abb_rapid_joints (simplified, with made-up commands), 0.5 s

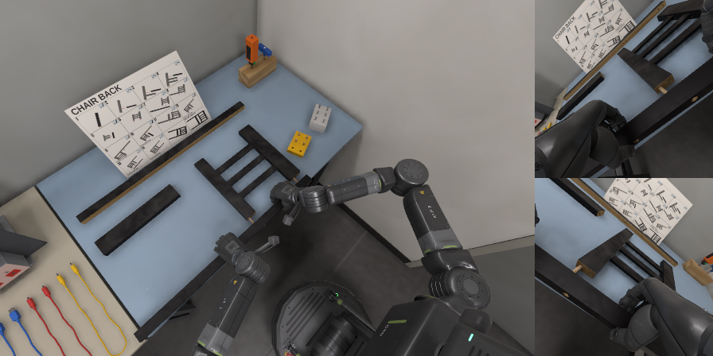R joints 89 44 -90 105 49 -67 68, 564 -154 14, 0 3 -100, 100 3 0, 26, tips 15 15 125, 22 56 125, 4 56 125, -13 55 122, -27 55 109. L joints 94 31 -97 103 47 -72 78, 557 80 17, 2 3 -100, -100 5 -2, 25, tips 14 -26 124, 21 -66 125, 3 -66 125, -13 -65 122, -28 -63 109. Torso joints 201. Base. Camera 406 152 930, 26 -35 -90, -71 -70 7
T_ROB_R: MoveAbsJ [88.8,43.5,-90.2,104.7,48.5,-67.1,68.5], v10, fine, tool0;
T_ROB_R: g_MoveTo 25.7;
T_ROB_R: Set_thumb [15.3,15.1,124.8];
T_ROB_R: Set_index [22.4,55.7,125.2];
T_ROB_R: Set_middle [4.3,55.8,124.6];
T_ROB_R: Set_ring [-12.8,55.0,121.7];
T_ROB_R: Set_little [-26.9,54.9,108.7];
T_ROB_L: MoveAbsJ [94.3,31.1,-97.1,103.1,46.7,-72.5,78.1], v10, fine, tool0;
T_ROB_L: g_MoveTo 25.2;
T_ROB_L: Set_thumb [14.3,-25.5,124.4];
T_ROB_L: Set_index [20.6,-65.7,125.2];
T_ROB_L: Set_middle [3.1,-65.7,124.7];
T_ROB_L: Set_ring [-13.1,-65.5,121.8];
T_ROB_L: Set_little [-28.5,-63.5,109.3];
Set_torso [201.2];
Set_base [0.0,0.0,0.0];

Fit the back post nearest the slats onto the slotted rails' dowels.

T_ROB_R: MoveAbsJ [88.7,42.2,-89.9,101.2,49.3,-65.8,66.6], v30, fine, tool0;
T_ROB_R: g_MoveTo 11.2;
T_ROB_R: Set_thumb [18.0,55.3,112.5];
T_ROB_R: Set_index [19.8,37.8,117.3];
T_ROB_R: Set_middle [4.7,46.7,120.0];
T_ROB_R: Set_ring [-12.0,49.5,119.3];
T_ROB_R: Set_little [-25.9,54.9,108.7];
T_ROB_L: MoveAbsJ [94.2,30.0,-96.6,99.9,47.5,-71.3,76.3], v30, fine, tool0;
T_ROB_L: g_MoveTo 9.7;
T_ROB_L: Set_thumb [17.9,-67.7,105.4];
T_ROB_L: Set_index [20.0,-41.9,116.1];
T_ROB_L: Set_middle [4.0,-54.1,119.9];
T_ROB_L: Set_ring [-12.3,-57.8,119.2];
T_ROB_L: Set_little [-28.3,-61.9,108.9];
